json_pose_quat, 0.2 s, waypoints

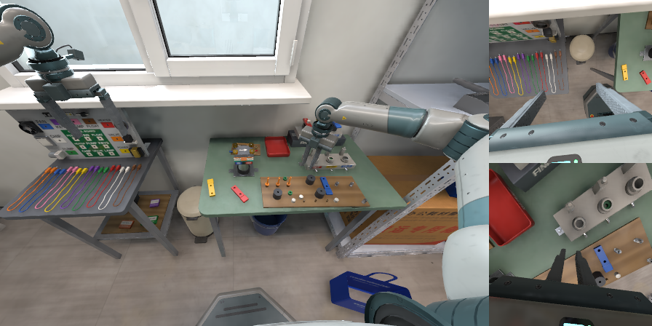R 618 -358 68, 0 -1 -100, -72 -69 0, 25. L 626 394 293, 0 0 -100, 0 -100 0, 128. Base. Camera 136 -10 591, 70 -9 -71, -12 -99 0
{"right": {"position": [0.618, -0.358, 0.068], "rotation": [0.002, 0.919, -0.394, 0.003], "gripper": 0.025}, "left": {"position": [0.626, 0.394, 0.293], "rotation": [0.001, -1.000, 0.000, 0.001], "gripper": 0.128}, "base": [0.000, 0.000, 0.000]}

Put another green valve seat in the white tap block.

{"right": {"position": [0.599, -0.293, 0.064], "rotation": [-0.001, 0.940, -0.341, -0.003]}}
